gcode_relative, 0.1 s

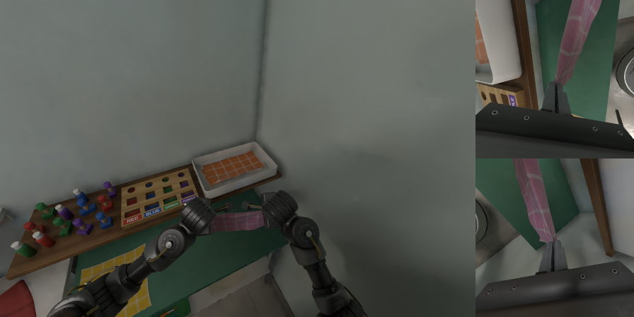R 520 -102 1037, 50 6 -87, 86 10 50, 2. L 495 116 1038, 50 6 -87, -86 -10 -50, 3. Base. Head 0 41. Camera 134 0 1644, 75 0 -66, 0 -100 0

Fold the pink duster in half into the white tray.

T1 G91 G1 X0.0 Y0.0 Z0.0 A0.0 B0.0 C0.0 S4.1
T2 G91 G1 X0.0 Y0.0 Z0.0 A0.0 B0.0 C0.0 S3.8
